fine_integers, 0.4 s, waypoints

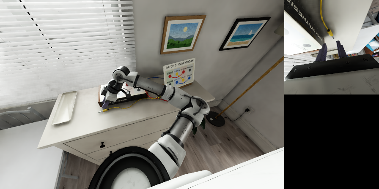R 630 105 70, 3 57 -82, -100 4 0, 32. Base. Head -15 47. Camera 247 -20 507, 66 -17 -73, -25 -97 0
62981,10492,7046,-18342,19010,5722,3156,0,0,0,-2564,8141

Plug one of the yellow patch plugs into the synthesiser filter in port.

63113,10766,5701,-18403,19084,5665,2356,-3,-17,-1,-2547,8142
